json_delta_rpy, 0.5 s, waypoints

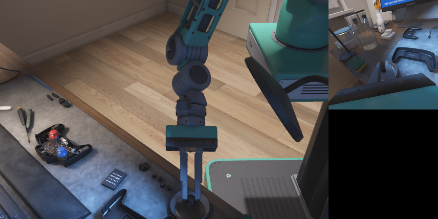R 384 395 50, 4 85 -53, 100 -5 0, 15. Camera 441 851 630, -1 -79 -61, -100 1 -1

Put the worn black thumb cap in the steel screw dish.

{"arm": {"position": {"x": 1.6, "y": 1.0, "z": -14.5}, "grip": 0.00}}
